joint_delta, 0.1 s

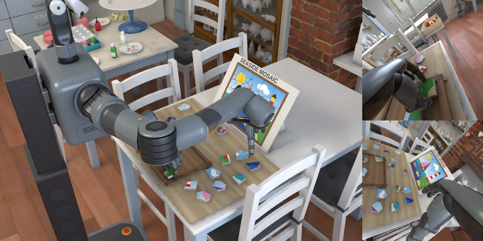R joints 29 100 -33 110 121 -51 -38, 522 -363 1016, 0 0 -100, 62 78 0, 96, tips 17 -13 122, 29 106 123, 6 107 125, -18 107 121. L joints 21 31 -78 115 11 -44 23, 321 -115 774, 3 -13 -99, -37 92 -13, 22, tips 16 -19 123, 26 -71 125, 6 -44 67, -13 -41 59. Torso joints 680. Base. Camera -150 -1223 1903, 35 73 -59, 88 -47 -6

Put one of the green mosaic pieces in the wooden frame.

R500501500501500500500500t500500500m500500500r500500500 L497498499491497507499485t501493499i500507499m500500500r500500500 B500500500
